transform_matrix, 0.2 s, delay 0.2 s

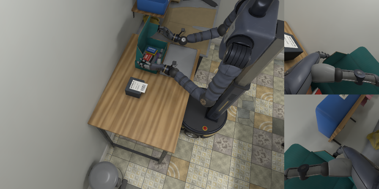R 595 -116 169, 77 62 11, 62 -78 8, 96, tips 102 -19 77, 17 84 125, 4 139 114, -16 134 108, -35 118 92. L 561 119 167, 78 -61 11, -61 -79 -9, 96, tips 101 19 77, 22 -117 119, 4 -140 114, -15 -133 108, -35 -118 91. Base. Camera 258 923 1217, 19 -42 -89, -92 -39 -1
right matrix: -0.131 0.619 0.774 0.595 -0.008 -0.782 0.624 -0.116 0.991 0.076 0.107 0.169; gripper: 0.096; thumb: 0.102 -0.019 0.077; index: 0.017 0.084 0.125; middle: 0.004 0.139 0.114; ring: -0.016 0.134 0.108; little: -0.035 0.118 0.092
left matrix: -0.142 -0.608 0.782 0.561 -0.007 -0.789 -0.614 0.119 0.990 -0.092 0.108 0.167; gripper: 0.096; thumb: 0.101 0.019 0.077; index: 0.022 -0.117 0.119; middle: 0.004 -0.140 0.114; ring: -0.015 -0.133 0.108; little: -0.035 -0.118 0.091
base: 0.000 0.000 0.000

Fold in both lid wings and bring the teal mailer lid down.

right matrix: -0.131 0.617 0.776 0.590 -0.007 -0.783 0.621 -0.108 0.991 0.076 0.107 0.170; gripper: 0.095; index: 0.016 0.080 0.125; little: -0.034 0.117 0.092
left matrix: -0.144 -0.655 0.742 0.554 -0.006 -0.749 -0.663 0.112 0.990 -0.100 0.104 0.166; index: 0.022 -0.118 0.118; middle: 0.004 -0.139 0.114; little: -0.034 -0.118 0.091
